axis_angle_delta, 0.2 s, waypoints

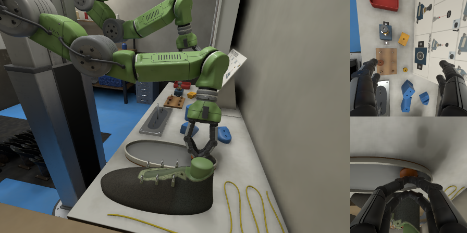R 491 -213 41, 0 -42 -91, 100 0 0, 0, tips 19 -5 146, 18 6 146, -18 5 146, -18 -6 146. L 412 229 194, 25 18 -95, 97 0 25, 126, tips 18 74 147, 18 -74 147, -18 -74 147, -18 74 147. Base. Camera 466 -583 349, -12 87 -47, 98 17 7

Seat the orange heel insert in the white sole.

right position: 0.1 -0.4 -0.2; rotation: -0.04 -0.80 0.60 0.1; thumb: 0.0 1.2 -0.6; index: 0.0 -1.7 -0.9; middle: 0.0 -1.6 -0.9; ring: 0.0 1.6 -0.8
left position: 0.1 0.0 0.0; rotation: -0.32 0.65 0.69 0.2
base: 0.0 0.0 0.0
